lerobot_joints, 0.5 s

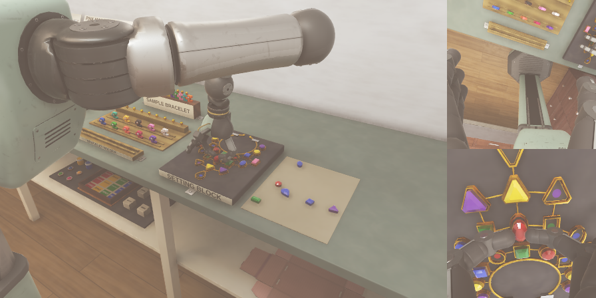R joints 93 51 -111 112 -68 -5 73, 470 -251 38, 2 6 -100, 24 97 6, 10, tips 0 -16 129, 23 90 139, 0 12 131, -23 91 138. L joints 152 5 -140 72 -84 69 -139, 542 142 495, 0 0 -100, 0 -100 0, 126, tips 0 76 145, 23 -74 147, 0 -74 147, -23 -74 147. Torso joints 728. Base. Camera -313 -558 589, 80 29 -53, 33 -94 -1
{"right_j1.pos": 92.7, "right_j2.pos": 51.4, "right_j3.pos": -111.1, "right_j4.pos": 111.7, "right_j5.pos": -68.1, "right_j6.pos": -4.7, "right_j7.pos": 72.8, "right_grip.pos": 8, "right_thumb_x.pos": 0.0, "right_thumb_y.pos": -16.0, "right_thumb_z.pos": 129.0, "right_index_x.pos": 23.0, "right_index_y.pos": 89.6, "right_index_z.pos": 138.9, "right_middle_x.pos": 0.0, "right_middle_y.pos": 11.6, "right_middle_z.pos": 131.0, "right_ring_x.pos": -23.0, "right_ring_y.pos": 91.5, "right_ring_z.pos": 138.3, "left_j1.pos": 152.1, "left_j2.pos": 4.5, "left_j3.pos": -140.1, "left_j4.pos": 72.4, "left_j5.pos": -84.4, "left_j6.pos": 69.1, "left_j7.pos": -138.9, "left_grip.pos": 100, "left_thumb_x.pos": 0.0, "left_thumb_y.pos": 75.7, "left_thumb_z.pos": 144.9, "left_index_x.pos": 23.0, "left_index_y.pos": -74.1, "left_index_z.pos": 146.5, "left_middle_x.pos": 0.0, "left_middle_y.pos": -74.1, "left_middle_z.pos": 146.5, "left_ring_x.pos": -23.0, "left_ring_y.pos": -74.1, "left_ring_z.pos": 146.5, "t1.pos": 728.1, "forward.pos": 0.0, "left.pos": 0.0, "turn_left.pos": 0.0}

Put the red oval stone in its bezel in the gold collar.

{"right_j1.pos": 92.3, "right_j2.pos": 51.3, "right_j3.pos": -111.2, "right_j4.pos": 111.5, "right_j5.pos": -67.8, "right_j6.pos": -5.0, "right_j7.pos": 72.6, "right_grip.pos": 0, "right_thumb_x.pos": 0.0, "right_thumb_y.pos": -14.7, "right_thumb_z.pos": 127.9, "right_index_x.pos": 23.0, "right_index_y.pos": 89.2, "right_index_z.pos": 139.1, "right_middle_x.pos": 0.0, "right_middle_y.pos": 8.6, "right_middle_z.pos": 129.5, "right_ring_x.pos": -23.0, "right_ring_y.pos": 94.6, "right_ring_z.pos": 135.8, "left_j1.pos": 152.1, "left_j2.pos": 4.5, "left_j3.pos": -140.1, "left_j4.pos": 72.4, "left_j5.pos": -84.4, "left_j6.pos": 69.1, "left_j7.pos": -138.9, "left_grip.pos": 100, "left_thumb_x.pos": 0.0, "left_thumb_y.pos": 75.7, "left_thumb_z.pos": 144.9, "left_index_x.pos": 23.0, "left_index_y.pos": -74.1, "left_index_z.pos": 146.5, "left_middle_x.pos": 0.0, "left_middle_y.pos": -74.1, "left_middle_z.pos": 146.5, "left_ring_x.pos": -23.0, "left_ring_y.pos": -74.1, "left_ring_z.pos": 146.5, "t1.pos": 728.1, "forward.pos": 0.0, "left.pos": 0.0, "turn_left.pos": 0.0}
